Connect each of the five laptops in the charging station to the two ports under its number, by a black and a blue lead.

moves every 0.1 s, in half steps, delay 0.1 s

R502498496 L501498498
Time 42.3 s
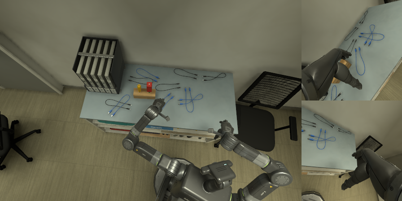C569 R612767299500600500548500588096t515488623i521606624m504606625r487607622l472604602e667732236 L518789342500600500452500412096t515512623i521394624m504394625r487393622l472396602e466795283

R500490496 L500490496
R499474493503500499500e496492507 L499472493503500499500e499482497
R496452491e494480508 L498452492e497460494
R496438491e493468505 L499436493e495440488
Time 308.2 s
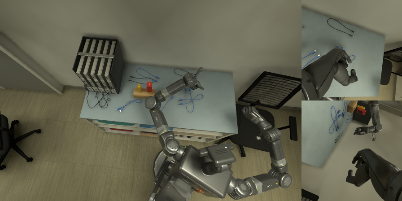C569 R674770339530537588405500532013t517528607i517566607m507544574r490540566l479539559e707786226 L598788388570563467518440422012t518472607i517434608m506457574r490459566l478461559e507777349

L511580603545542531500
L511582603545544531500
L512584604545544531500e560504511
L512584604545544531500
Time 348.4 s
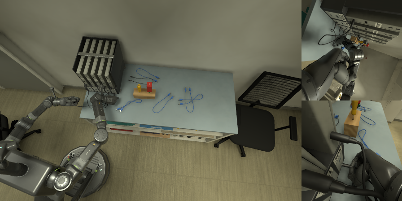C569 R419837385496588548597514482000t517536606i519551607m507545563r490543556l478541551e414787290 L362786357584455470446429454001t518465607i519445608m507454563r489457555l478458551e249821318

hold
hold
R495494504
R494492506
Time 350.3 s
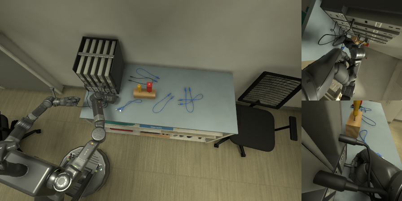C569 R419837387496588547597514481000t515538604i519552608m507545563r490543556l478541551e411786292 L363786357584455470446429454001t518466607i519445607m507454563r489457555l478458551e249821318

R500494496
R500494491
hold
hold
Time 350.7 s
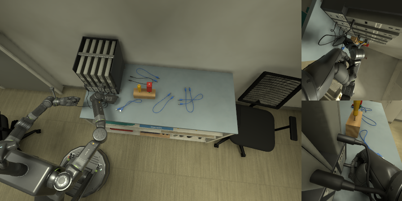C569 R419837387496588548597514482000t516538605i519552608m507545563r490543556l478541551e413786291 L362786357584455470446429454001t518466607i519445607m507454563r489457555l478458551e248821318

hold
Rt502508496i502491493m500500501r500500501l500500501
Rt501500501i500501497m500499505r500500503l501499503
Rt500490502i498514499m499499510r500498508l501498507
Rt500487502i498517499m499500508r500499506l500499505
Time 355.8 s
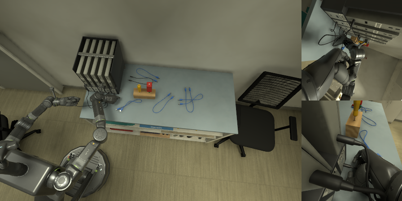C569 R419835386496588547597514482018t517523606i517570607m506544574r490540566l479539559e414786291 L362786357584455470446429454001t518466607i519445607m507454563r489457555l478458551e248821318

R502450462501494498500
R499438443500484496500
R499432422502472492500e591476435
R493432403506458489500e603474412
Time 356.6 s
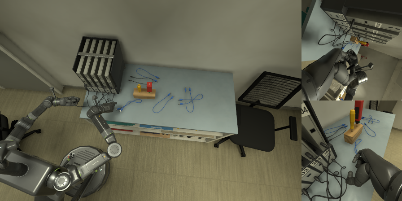C569 R414813359473580553596517523018t517523606i517570607m506544574r490540566l479539559e445780261 L362786357584455470446429454001t518466607i519445607m507454563r489457555l478458551e248821318

R460442447533466556500
R460446456533468561500 Lt499495498
R458448459533470561500
R459450462533470561500e519506413
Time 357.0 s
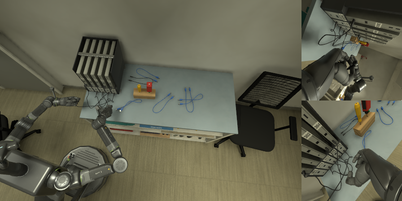C569 R405802350436551558577542548018t517523606i517570607m506544574r490540566l479539559e452782241 L362786357584455470446429454001t517465607i519445608m507454563r489457555l478458551e248821319

R454450464534470564500 L506498497504496500500
R450450466534472564500 L518498492511488501500
R440458477530476554500 L536498483520480501500
R430472492524482540500 L549496476529472502500
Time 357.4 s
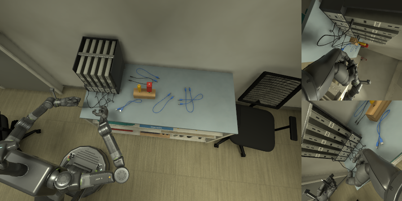C569 R393791343413506550544554571018t517523606i517570607m506544574r490540566l479539559e454784230 L367786355587459474452433444001t517466607i519445608m507454563r489457555l478458551e249821319

R422488506515488526500 L554496475531470501500t501494498
R428500516 L546496477528472499500t502493497i502508495
R444502515502498505500 L533496486521478500500
R468502510 L515496492t501495498i501506496
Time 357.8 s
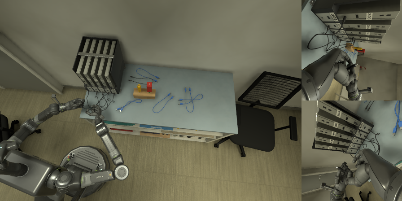C569 R382790346411496546537554576018t517523606i517570607m506544574r490540566l479539559e451791236 L376786352591462481461443427001t518465607i520445608m507454563r489457555l478458551e259828315

hold
hold
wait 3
R496500498 L496498500
hold
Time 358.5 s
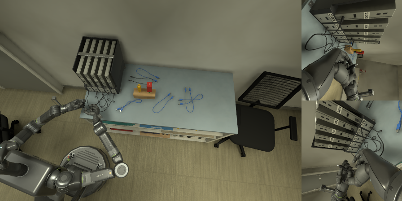C569 R381791346411496546537554575018t517523606i517570607m506544574r490540566l479539559e451792237 L376786352591463483463444426001t518465607i519445607m507454563r489457555l478458551e261829314

hold
hold
R468500508501510512500 L498498499
R446502516500518521500
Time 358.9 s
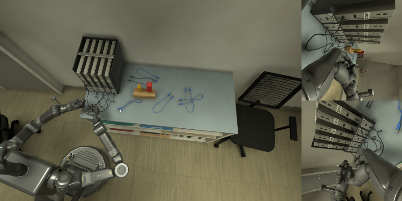C569 R381791346412496546537554575018t517523606i517570607m506544574r490540566l479539559e450793238 L376786352591463483463444426001t518465607i519445607m507454563r489457555l478458551e261829314

R442500519500516521500
R463494519e475538534
R478492511e488512523
R487496507500502500500e494504515
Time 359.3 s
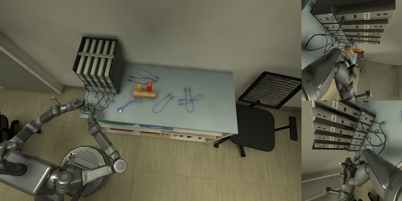C569 R372791350417487554537558572018t517523606i517570607m506544574r490540567l479539559e445803245 L376786352591463483463444426001t518465607i519445607m507454563r489457555l478458551e261829314

Re496502507
R496498500
hold
hold
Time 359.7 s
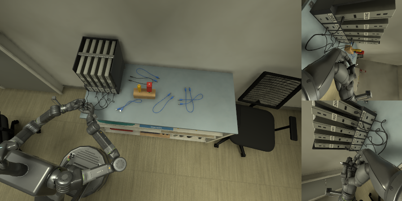C569 R371790351417487554538558572018t517523606i517570607m506544574r490540567l479539559e444803245 L376786352591463483463444426001t518465607i519445607m507454563r489457555l478458551e261829314

hold
Rt501505500i501495500
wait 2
Rt500502500i500495500
Ri500495500
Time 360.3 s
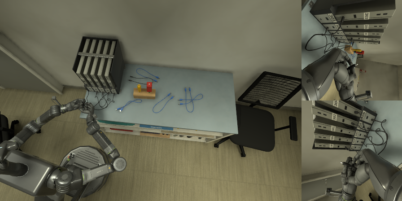C569 R371790351417487554538558572011t518528607i518565607m506544574r490540567l479539559e444803245 L376786352591463483463444426001t518465607i519445607m507454563r489457555l478458551e261829314

Rt500502500
Rt500503500i500495500
Rt500504500i500495500
Rt500504500
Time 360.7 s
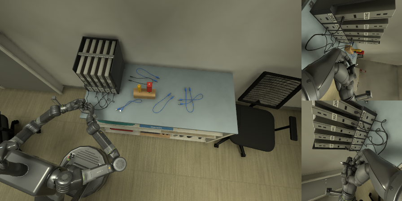C569 R371790351417487554538558572006t517531607i518560608m506544574r490540567l479539559e444803245 L376786352591463483463444426001t518465607i519445607m507454563r489457555l478458551e261829314

Rt500504500i501495500
Rt500503500i501495500
Rt500503500i501495500
Rt500503500i500501500
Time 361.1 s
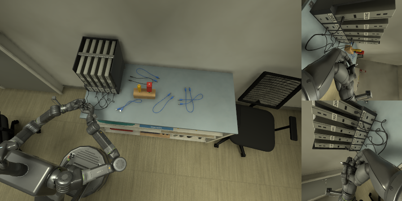C569 R371791351417487554538558572000t517535607i519554608m506544574r490540567l479539559e444803245 L376786352591463483463444426001t518466607i519445607m507454563r489457555l478458551e261829314

Rt500499499i500499499
Rt501504497i501494497m500500499r500500498
Rt501508495i502489494m500500497r500500497l500500497
Rt501511494i502488493
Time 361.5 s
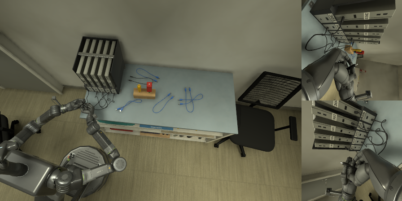C569 R371791351417487554538558572000t518536606i519553608m506544573r490540565l479539559e444803245 L376786352591463483463444426001t518466607i519445607m507454563r489457555l478458551e261829314

Ri502489493m500500497r500500497l501500497
Rm500500497r500500497l501501498
Ri502489493m500500497l501501498
Rt501511494m500500497r500500497l500500498
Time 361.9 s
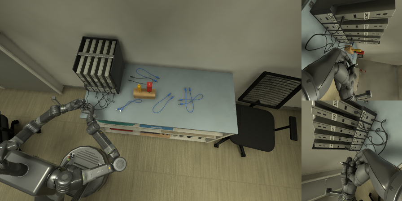C569 R371791351417487554538558572000t518537605i519552607m506544570r490540562l479540555e444803245 L376786352591463483463444426001t518466607i519445607m507454563r489457555l478458551e261829314

Rm500500497l500500498
Rm500500497r500501497l500500498
hold
Rm500500497r500501498l500501498
hold
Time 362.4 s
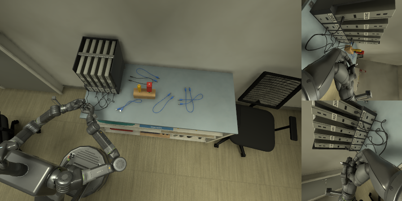C569 R371791351417487554538558572000t518537605i519552607m506544564r490541558l478541552e444803245 L376786352591463483463444426001t518466607i519445607m507454563r489457555l478458551e261829314

R497496496m500501498r500501498
hold
hold
Rr500501499 Lt500492496i501506496
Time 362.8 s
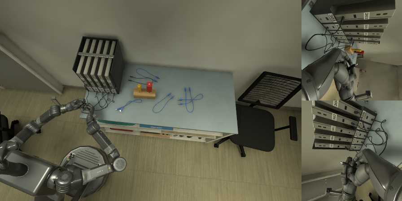C569 R371790351417487554538558572000t518537605i519552607m506545563r490542556l478541551e444803245 L376786352591463483463444426001t518466607i519445607m507454563r489457555l478458551e261829314

R498496499 Lt500491496i501508496
Lt500493497i501506497
Lt500498499i500502499
Lt500501500i500499500
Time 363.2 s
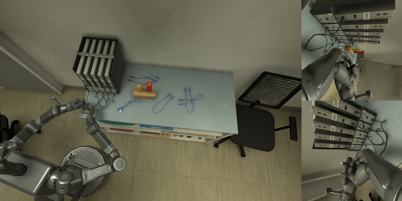C569 R371790351417487554538558572000t518537605i519552607m506545563r490542556l478541551e444803245 L376786352591463483463444426001t518466607i519445608m507454563r489457555l478458551e261829314

Lt500502500i500498500
Lt500502500i500497500
Lt500503500
Lt500505501i499493500m500501502r500501501l500501501
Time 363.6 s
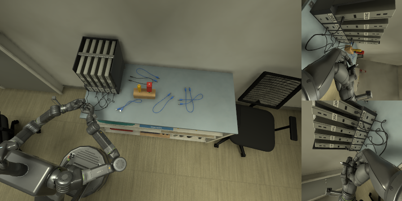C569 R371790351417487554538558572000t518537605i519552607m506545563r490542556l478541551e444803245 L376786352591463483463444426006t518469608i519443608m507454563r489457555l478458551e261829314

Lt499507500i499492500m500501505r500501502l500500503
Lt499506499i499493500m500500506r500501505l500501504
Lt499501498m500500506r500501504l501502506
Lt500497499m500500505r500501506
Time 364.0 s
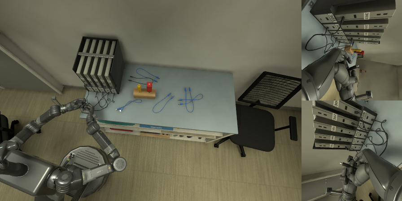C569 R371790351417487554538558572000t518537605i519552607m506545563r490542556l478541551e444803246 L376786352591463483463444426016t517476607i518435608m507455569r490459560l478459555e261829314

Lm500501505r500501505l501501502
L496498498r500501505l501500502
L491500500r500500502
R499498497 L481504501r500500502
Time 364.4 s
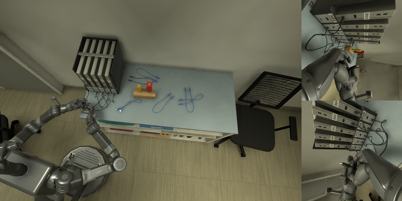C569 R371790351417487554538558572000t518537605i519552607m506545563r490542556l478541551e444803246 L376786352591463483463444426012t517472607i518434608m507456574r490460565l479460558e260829314

R506494497 L463512505499500502500l500500501
R515492497497500501500 L448520508496500507500
R520498509482500500500 L444526511485502524500
R519508524463500501500 L453530511473504542500
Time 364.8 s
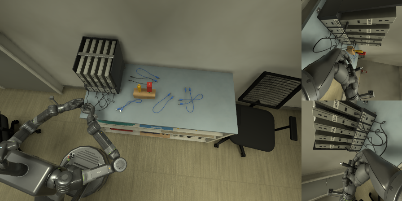C569 R373790351417488555538561570000t518537605i519552607m506545563r490542556l478541551e446800245 L368790354593468484466439428012t517472607i518434608m507456574r490460566l478460559e251827314

R512520541447502501500 L468526508465504554500
R503530549436502500500 L482524508463504557500
R499534554432500500500 L487522507464504558500
R497532557432500500500 L489520508465504556500
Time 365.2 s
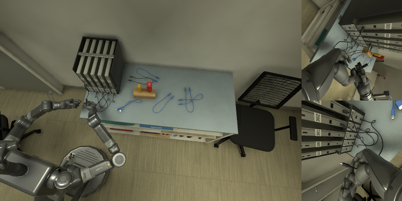C569 R375797361417513555537585536000t518537605i519552607m506545563r490542556l478541551e444792258 L363798356599503485495414448012t517472607i518434608m507456574r490460566l478460559e250815324

R496532563436502502500 L491516504470504548500
R495532568443502501500 L494510503478502536500
R499526570462502500500 L496504500489502521500
R503520567478500499500e445476566 L498500499
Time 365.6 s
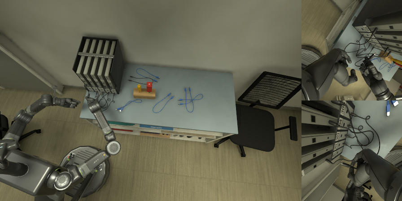C569 R375803373418528549537593508000t518537605i519552607m506545563r490542556l478541551e433786276 L362801357596521483513409460012t517472607i518434608m507456574r490460566l478460559e255806331

R506512560
R507506551
R504502539
R503498529
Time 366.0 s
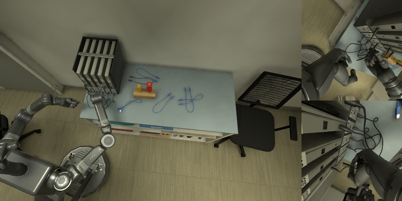C569 R376806384417530547537593504000t518537605i519552607m506545563r490542556l478541551e425783284 L362801357596522482513409460012t517472607i518434608m507456574r490460566l478460559e256806331

hold
R502498505
hold
hold
R499498497
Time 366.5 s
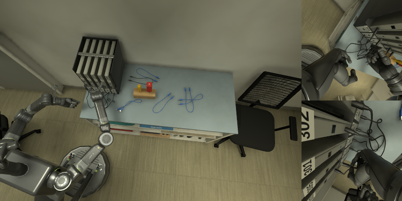C569 R376806385418530548537593504000t518537605i519552607m506545563r490542556l478541551e423783285 L362801357596522482513409460012t517472607i518434608m507456574r490460566l478460559e256806331

hold
hold
L501498498
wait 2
R500498500496504503500
R502496501493508505500
R501496503492512507500
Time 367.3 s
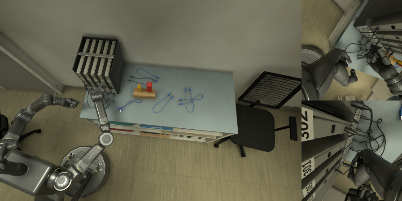C569 R376806386418530549536593503000t518537605i519552607m506545563r490542556l478541551e423783286 L362801357596522482513409460012t517472607i518434608m507456574r490460566l478460559e256806331

R499496502492512507500
hold
R500498500496502503500
R501498498
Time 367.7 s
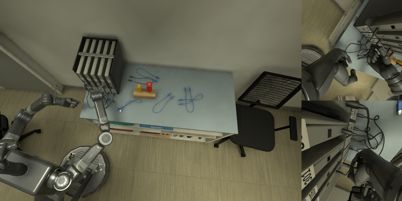C569 R376806386420530552532595496000t518537605i519552607m506545563r490542556l478541551e422782286 L362801357596522482513409460012t517472607i518434608m507456574r490460566l478460559e256806331

hold
hold
R498498499499502502500
R498498504
R499498506498502504500
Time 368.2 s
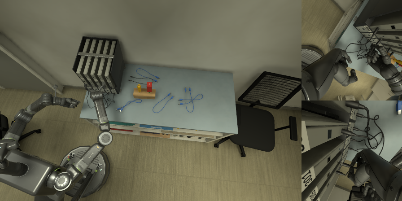C569 R376806387420529553531595495000t518537605i519552607m506545563r490542556l478541551e422782287 L362801357596522482513409460012t517472607i518434608m507456574r490460566l478460559e256806331

R499496506499502502500
R501498507
R501498507
R502498505
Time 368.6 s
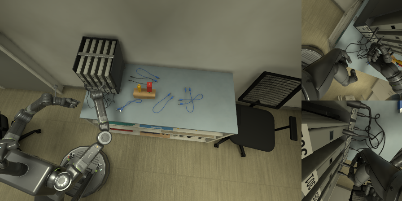C569 R376806388420529553531595494000t518537605i519552607m506545563r490542556l478541551e420782288 L362801357596522482513409460012t517472607i518434608m507456574r490460566l478460559e256806331

R500496504
R501496503
R501494503
R504494502
